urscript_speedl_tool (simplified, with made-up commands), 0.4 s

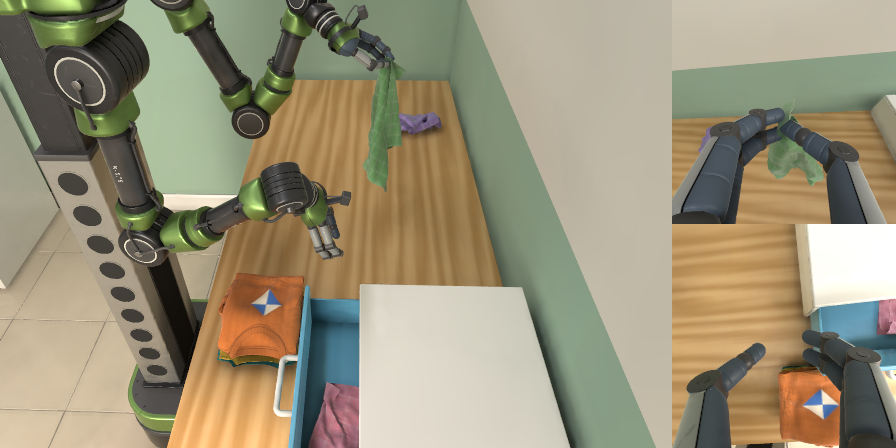R -14 778 792, 37 93 -1, -5 1 -100, 40, tips 0 -29 146, 12 28 147, -12 28 147. L 111 540 1158, 85 53 3, -8 18 -98, 0, tips 0 5 141, 12 -8 145, -12 -7 145. Base. Camera 1765, -1 67 74, 100 1 0

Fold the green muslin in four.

right: speedl(in_tool([0.000, 0.000, 0.000, 0.00, 0.00, 0.00]), a=5)
right: rq_move(174)
right: set_thumb([0.000, 0.000, 0.000])
right: set_index([0.000, 0.000, 0.000])
right: set_middle([0.000, 0.000, 0.000])
left: speedl(in_tool([0.000, 0.000, 0.000, 0.00, 0.00, 0.00]), a=5)
left: rq_move(255)
left: set_thumb([0.000, 0.000, 0.000])
left: set_index([0.000, 0.000, 0.000])
left: set_middle([0.000, 0.000, 0.000])
set_base([-0.007, -0.117, 0.000])
